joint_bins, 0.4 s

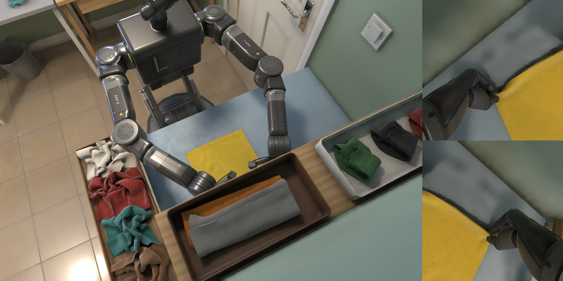R joints 97 11 -86 43 -100 75 -147, 683 -103 25, -34 5 -94, 94 1 -34, 0, tips 15 40 124, 22 50 125, 2 47 125, -12 47 122, -28 49 109. L joints 97 14 -85 44 79 -76 31, 684 126 26, -34 -5 -94, -94 2 34, 0, tips 15 -38 125, 21 -52 126, 4 -49 125, -13 -47 122, -28 -49 109. Torso joints 192. Base. Camera 844 -173 1043, -36 16 -92, 46 89 -3

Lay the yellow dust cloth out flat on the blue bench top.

128 126 128 122 128 128 125 74 125 89 140 130 157 135 127 154 133 127 145 128 127 147 128 128 125 129 122 128 128 124 76 125 167 140 129 100 134 128 104 132 127 107 128 127 109 128 128 128 128 128
